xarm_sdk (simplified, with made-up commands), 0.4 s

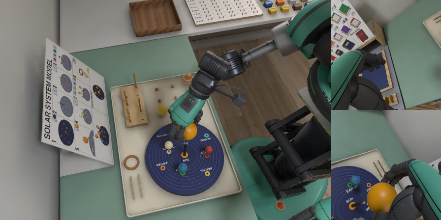R 541 -82 214, -3 -3 -100, 92 39 -4, 51, tips 15 11 125, 24 76 125, 6 77 125, -10 42 58, -21 40 52. L 404 252 320, 0 -1 -100, -100 -1 0, 96, tips 15 12 123, 21 -106 124, 4 -106 125, -12 -107 122, -28 -104 102. Base. Camera 717 257 911, -17 -52 -84, -94 34 -2
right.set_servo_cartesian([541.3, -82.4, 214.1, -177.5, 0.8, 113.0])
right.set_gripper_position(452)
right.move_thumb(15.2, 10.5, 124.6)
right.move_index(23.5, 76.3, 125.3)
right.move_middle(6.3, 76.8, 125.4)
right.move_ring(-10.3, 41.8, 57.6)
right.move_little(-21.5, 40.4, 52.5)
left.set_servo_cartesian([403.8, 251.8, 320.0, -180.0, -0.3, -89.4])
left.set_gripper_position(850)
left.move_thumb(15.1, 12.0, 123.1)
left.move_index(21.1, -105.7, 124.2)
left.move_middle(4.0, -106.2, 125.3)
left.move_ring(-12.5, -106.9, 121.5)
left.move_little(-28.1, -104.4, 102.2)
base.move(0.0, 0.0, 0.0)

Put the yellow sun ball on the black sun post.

right.set_servo_cartesian([542.0, -83.3, 202.9, -177.5, 0.8, 113.1])
right.set_gripper_position(319)
right.move_thumb(15.0, 17.9, 123.9)
right.move_index(23.7, 72.8, 124.4)
right.move_middle(6.3, 73.7, 124.8)
right.move_ring(-10.5, 42.0, 57.4)
right.move_little(-20.9, 39.9, 52.7)
left.set_servo_cartesian([403.9, 251.6, 320.0, -179.9, -0.3, -89.4])
